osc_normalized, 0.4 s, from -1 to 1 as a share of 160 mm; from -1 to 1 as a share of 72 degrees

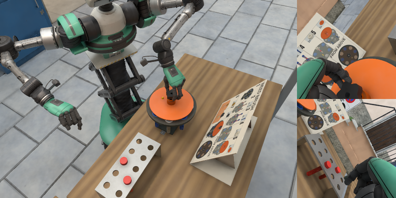R 475 -397 252, 48 -7 -87, 68 66 32, 27, tips 15 18 124, 15 76 125, 7 44 74, -10 40 66, -21 39 60. L 542 46 225, -1 0 -100, -100 2 1, 42, tips 15 -18 124, 24 -75 125, 5 -75 125, -10 -40 59, -21 -40 54. Base. Camera 1066 -374 966, -57 32 -76, 54 84 -5

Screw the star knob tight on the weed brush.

[0.000, 0.000, 0.000, 0.000, 0.000, 0.000, 0.44, 0.000, 0.000, 0.000, 0.000, 0.000, 0.000, 0.000, 0.000, 0.000, 0.000, 0.000, 0.000, 0.000, 0.000, 0.000, 0.002, 0.006, -0.001, -0.005, -0.008, -0.557, 0.43, 0.000, 0.000, 0.000, 0.000, 0.000, 0.000, 0.000, 0.000, 0.000, -0.003, -0.005, -0.007, -0.005, -0.007, -0.019, 0.000, 0.000, 0.000]
